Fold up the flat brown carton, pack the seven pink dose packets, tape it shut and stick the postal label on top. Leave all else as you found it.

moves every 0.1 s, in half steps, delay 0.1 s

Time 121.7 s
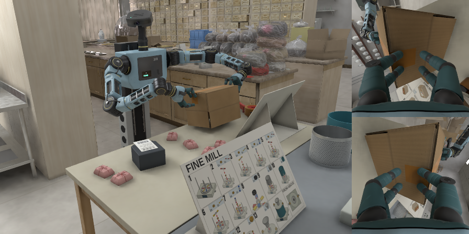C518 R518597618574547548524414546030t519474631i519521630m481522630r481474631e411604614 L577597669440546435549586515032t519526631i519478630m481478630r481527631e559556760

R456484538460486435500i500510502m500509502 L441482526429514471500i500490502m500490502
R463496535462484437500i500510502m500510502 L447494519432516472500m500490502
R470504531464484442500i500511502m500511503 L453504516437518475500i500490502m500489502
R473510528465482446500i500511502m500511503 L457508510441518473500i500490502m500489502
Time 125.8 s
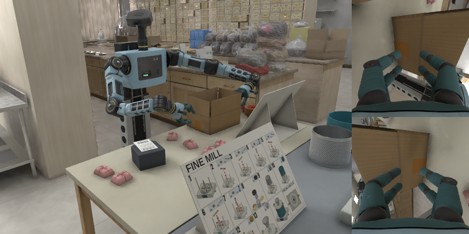C518 R515619609566550556461586468036t519474631i519526631m481526631r481474631e415607618 L590619672434550444462413468036t519526631i519474631m481474631r481526631e558572731

L496476499511500488500
L494454500523500474500e523436587
L492436503530500463500e523418596
L488418502541500451500e513406578
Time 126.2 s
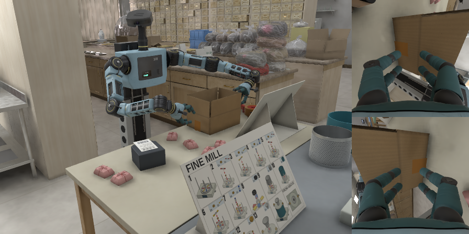C518 R515619609566550556462586468036t519474631i519526631m481526631r481474631e415607618 L591615672438559449455419462036t519526631i519474631m481474631r481526631e559568737

L487398500553500438500e502394550
L488378496562500427500
L490370495566500419500
L492378494563500422500
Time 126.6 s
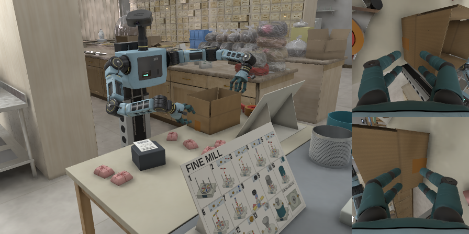C518 R515619609566550556462586468036t519474631i519526631m481526631r481474631e415607618 L590600672463588470433452443036t519526631i519474631m481474631r481526631e561552747

L492394496556500433500
L495424497541500451500
L496454499
L496480499511500488500
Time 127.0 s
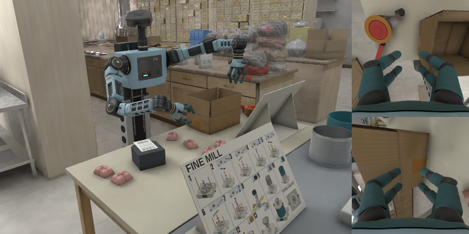C518 R515619609566550556462586468036t519474631i519526631m481526631r481474631e415607618 L590585672497600497423496436036t519526631i519474631m481474631r481526631e558538743

hold
hold
hold
B501499500
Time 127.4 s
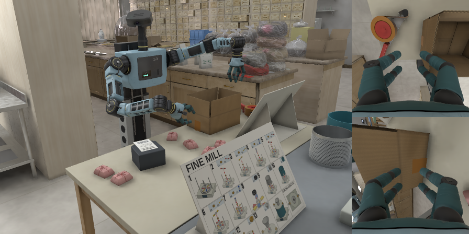C518 R515619609566550556462586468036t519474631i519526631m481526631r481474631e415607618 L590583672500600500423500436036t519526631i519474631m481474631r481526631e558536742

B504494500
B510484500
B517472500
L495498491 B524461500
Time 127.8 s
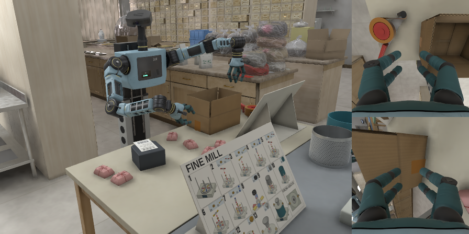C518 R514618605566551556461586467036t519474631i519526631m481526631r481474631e414607615 L589583668500600499423499436036t519526631i519474631m481474631r481526631e557536738

B529454500
B532448501
B533445501
B534445501
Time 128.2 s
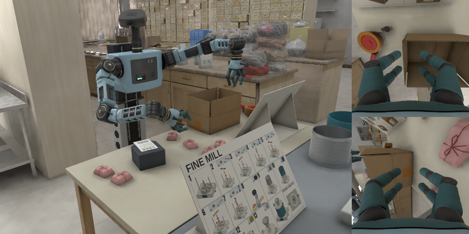C518 R508619581566550556461586468036t519474631i519526631m481526631r481474631e409607594 L583583644500600500423500436036t519526631i519474631m481474631r481526631e551536717

B533447500
B530451500
B526458500
B521467500
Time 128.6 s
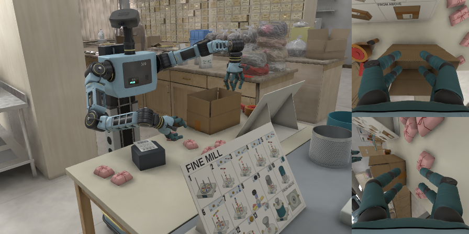C518 R501619556566550556462587468036t519474631i519526631m481526631r481474631e402607568 L576583619500600500423500436036t519526631i519474631m481474631r481526631e544536692

B515477500
B507488500
hold
hold
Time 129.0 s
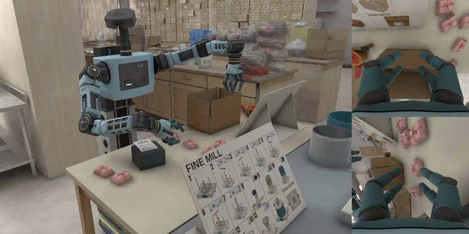C518 R498619546566550556462587468036t519474631i519526631m481526631r481474631e399607556 L573583609500600500423500436036t519526631i519474631m481474631r481526631e541536680

hold
hold
hold
hold
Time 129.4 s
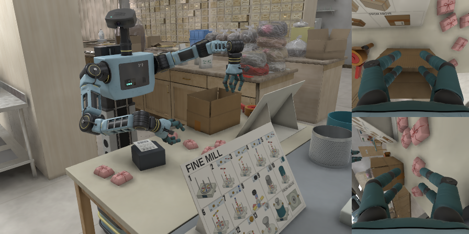C518 R499619547566550556462586467036t519474631i519526631m481526631r481474631e399607556 L574583611500600500424500436036t519526631i519474631m481474631r481526631e541536680

hold
hold
hold
hold
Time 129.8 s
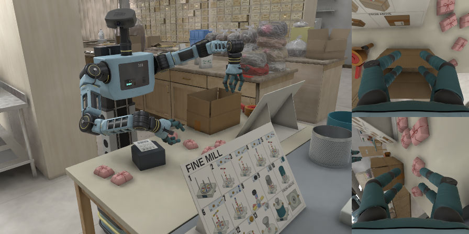C518 R499619547566550556462586467036t519474631i519526631m481526631r481474631e399607556 L574583611500600500424500436036t519526631i519474631m481474631r481526631e541536680

L495502497500494500500t500501500i500499500m500499500r500501500
L486514477499470498500t500513500i500487500m500487500r500513500
L475530456499438496500t500514500i500486500m500486500r500514500
L464544434496410495500m500488500
L457552421496392495500
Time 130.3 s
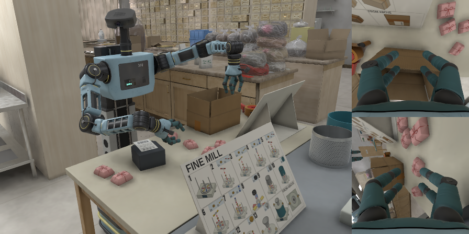C518 R499618547566550556462586467036t519474631i519526631m481526631r481474631e399607556 L572585608500600500433500426053t519535631i519466631m481466631r481534632e541536678

L455556414494384496500
L452558413492378496500e488508424
L452558411492376494500e481506422
L452560411490376495500
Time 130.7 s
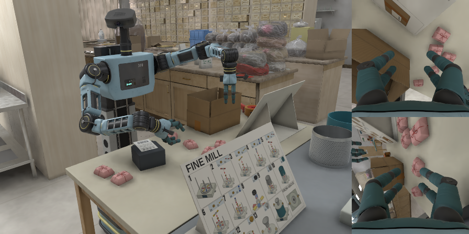C518 R499619547566550556462586467036t519474631i519526631m481526631r481474631e399607556 L566594594504600499488500401063t519540631i519460631m481460631r481539631e540538668

L452560411490376495500
L452560411488376496500
L454558412486380496500
L455556416486384496500
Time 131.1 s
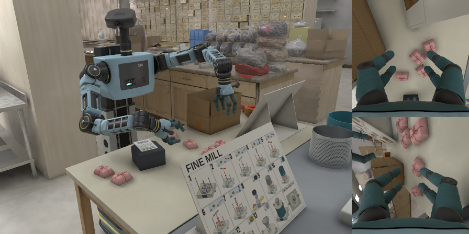C518 R499619547566550556462586467036t519474631i519526631m481526631r481474631e399607556 L558604580507600498554495416063t519540631i519460631m481460631r481540631e536540655

L461548427488398496500
L468538441489416497500
L477526463491446499500
hold
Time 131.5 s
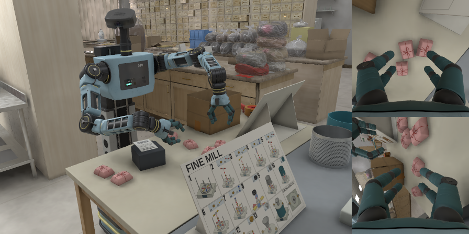C518 R499619547566550556462586467036t519474631i519526631m481526631r481474631e399607556 L552612567511599498591489460063t519540631i519460631m481460631r481540631e530544643

L494504496497490499500
hold
L499498503
hold
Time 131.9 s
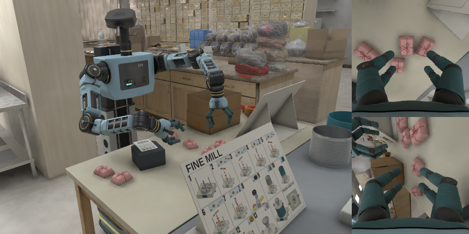C518 R499619547566550556462586467036t519474631i519526631m481526631r481474631e399607556 L550614564511599497595488472063t519540631i519460631m481460631r481540631e528545641

L499518503
L499552503500498500500
L498584501
L498602501
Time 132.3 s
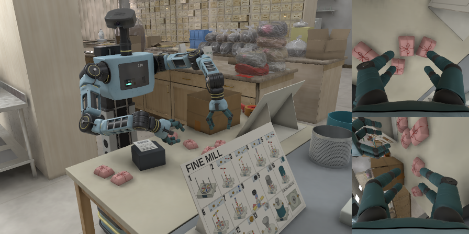C518 R498619547566550556462586467036t519474631i519526631m481526631r481474631e399607556 L550618564512599497595488473063t519540631i519460631m481460631r481540631e528547640

L498600501
L496588501
L499570503
L499554503
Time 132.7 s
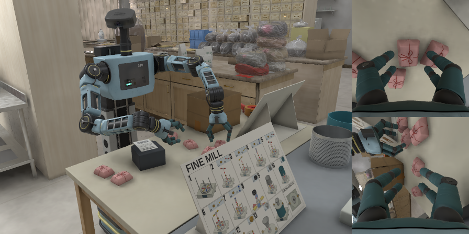C518 R499619547566550556462586468036t519474631i519526631m481526631r481474631e399607556 L550634564511599497596488473063t519540631i519460631m481460631r481540631e527555638

L499536503
hold
hold
hold
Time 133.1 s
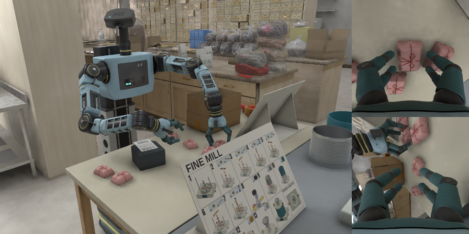C518 R498618547566550556462587467036t519474631i519526631m481526631r481474631e399607556 L550638564514599495595486473063t519540631i519460631m481460631r481542630e526559637

Lr500497502
Lr500497502
Lt500495500i500505500m500505500r500493502
hold
Li500505500m500505500
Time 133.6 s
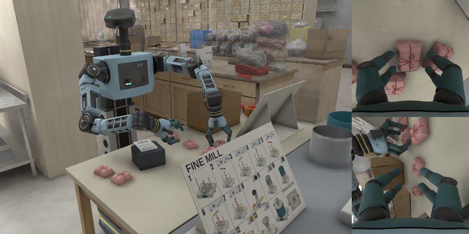C518 R498618547566550556462586467036t519474631i519526631m481526631r481474631e399607556 L550638564514599494595485474062t519539631i519461631m481460631r481541630e526559637

Lt500495500i500505500m500505500
Lt500495500i500505500m500505500r500494501
Lt500495500i500505500m500505500
Lt500495500i500505500m500505500r500498501
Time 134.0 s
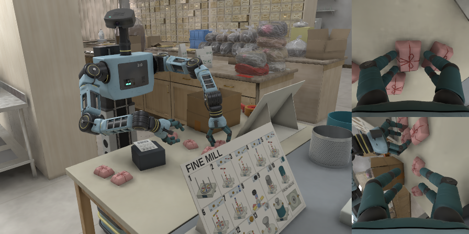C518 R498618547566550556462586467036t519474631i519526631m481526631r481474631e399607556 L550638564515599494595484474050t519533631i519467631m481466631r481540630e526559637

Lt500495500i500505500m500505500
Lt500495500i500505500m500505500
Lt499500500i500500501m500505500
Lt500497499i500503499m500503499r500494502
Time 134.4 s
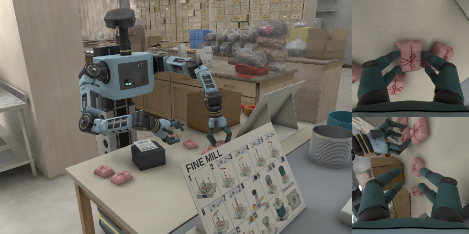C518 R498618547566550556462586467036t519474631i519526631m481526631r481474631e399607556 L550638564514599494595485474042t519528631i519471631m481471631r481541629e526559637

Lt500494498i500509498m500508498r500489501
Lt500490497i500514496m500513496r500483500
Lt500490498m500513497
Li500513497r500483500
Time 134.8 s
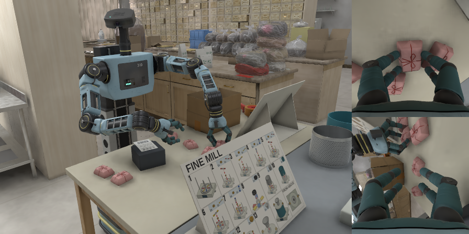C518 R498618547566550556462586467036t519474631i519526631m481526631r481474631e399607556 L551638564514599494595485474039t519528631i519472631m481474630r481540629e526559637

L496514506
L496508506
L496494508
L497474509
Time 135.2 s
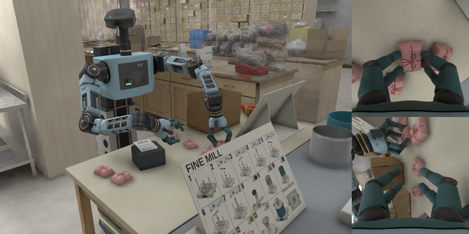C518 R498618547566550556462586467036t519474631i519526631m481526631r481474631e399607556 L551638563514599494595485474038t519528631i519474630m481476630r481539629e526559637

L499440515504496505500
L502402525501492504500t500489498r500493500e520436527
L504378545499486503500t500488498i500513497m500507499r500494500
L507368565499480503500t500492498i500510498m500507499r500494499
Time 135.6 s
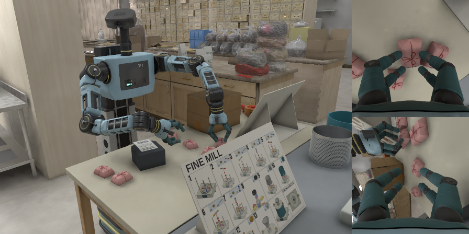C518 R499619547566550556462586468036t519474631i519526631m481526631r481474631e399607556 L551631565512599496596487475025t519521630i519480629m481483629r481525629e528554639

L512366580499474503500t500494499i500508499m500507499r500493499
L513384578499474503500t500500502i500498503m500499503r500499502
L509424554499482503500i500497503m500498503r500499502
L503462528t500500502i500498503m500498503r500500502
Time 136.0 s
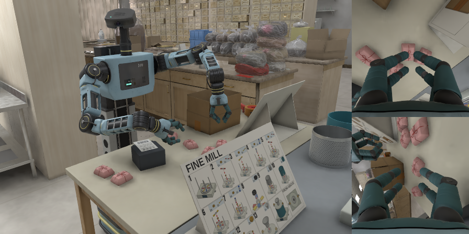C518 R499618547566550556462586468036t519474631i519526631m481526631r481474631e399607556 L553611575512599496598488487008t519513629i519489628m481489628r481519629e534539652

L499486511t500497501i500501502m500502501r500497501
Lt500496500i500503501m500504500r500496500
Lt500496500i500504500m500504500r500496500
Lt500495500i500505500m500504500r500495500
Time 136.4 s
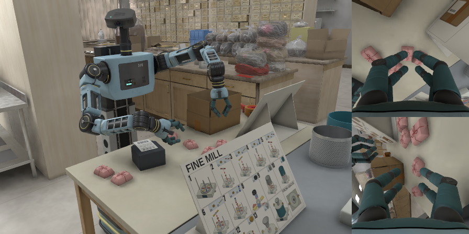C518 R499619547566550556462586468036t519474631i519526631m481526631r481474631e399607556 L553606579511599497599488491009t519513631i519487631m481488631r481518631e535537655

L499500503i500505500m500504500r500496500
Lt500495500i500504500m500504500r500496500
Lt500495500i500505500m500504500r500495500
R488490496505506509500t500489500i500511500m500511500r500489500 L491502499502516499500t500513500i500487500m500487500r500507500
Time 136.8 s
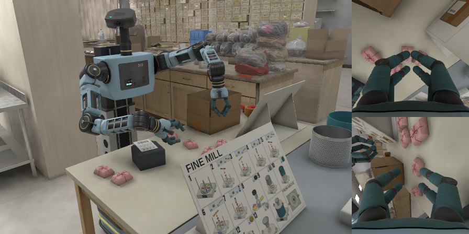C518 R499618547566550556462586467036t519474631i519526631m481526631r481474631e399607556 L553606579511599497599489491000t519508631i519492631m481493631r481513631e535537655

R465472484514520529500t500482500i500518500m500518500r500482500 L475504496504546501500t500523500i500475500m500474500r500520500
R440458471525536551500 L457508491509578501500t500531500i500464499m500463500r500532500
R420460461533552567500 L444510489511604501500t500527500r500527500
R407470455536562577500 L437514487513618500500
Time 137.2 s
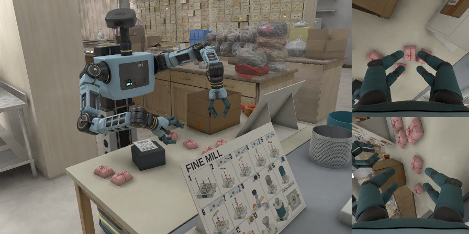C518 R494615545564555554449583477063t519459632i519539631m481539631r481461631e396606554 L551607578510599497595489472037t519527632i519473632m481474632r481527632e535537655

R402482452537572580500e451470472 L434514486511626503500
R399490449537578580500 L434514486511628503500i500497500
R397498450535584581500 L434516486509630503500
R396500448532588578500 L434516486509630503500
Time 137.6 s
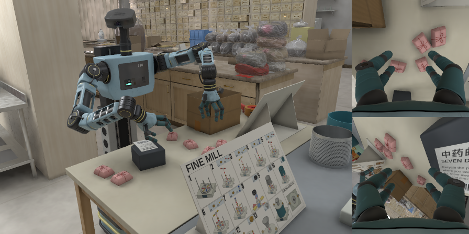C518 R479612537556570544418554517071t519456631i519544631m481543631r481456631e387601549 L540609575507600498557494418071t519543632i519456631m481457631r481544631e535539652

R395502448527592575500 L434514486509630503500e489514474
R396504448524596572500e443452479 L434514484508632504500e487512473
R396504448518598568500e441448480 L434514484506632504500
R397504450515602565500e434436480 L434516486506630504500
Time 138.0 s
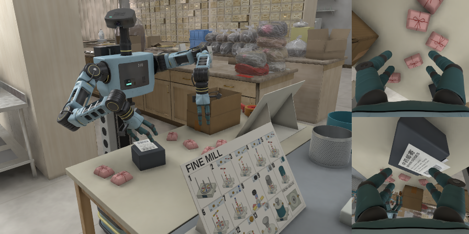C518 R462613528542585532425513564071t519456631i519544631m481543631r481456631e378595546 L530611573504600499488499401072t519544632i519456631m481456631r481544631e533542649

R397502450511604559500e438438485 L435514488504626505500
R397502450506608555500e443448494 L441512488503618503500
R397504450500610552500e449456500 L448512490501602504500
R398504452497610547500e452452501 L461508492501578504500
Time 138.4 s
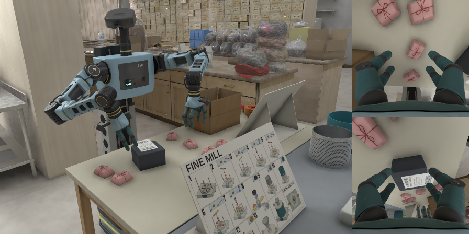C518 R445614519527594519472488595071t519456631i519544631m481543631r481456631e367585544 L519614570502600500426501433072t519544632i519456631m481456631r481544631e531544645

R400504453493608542500e452446501 L478504497501548502500
R410502456489602537500e459452503
R422502462489588531500 L497500503
R441500473491566524500
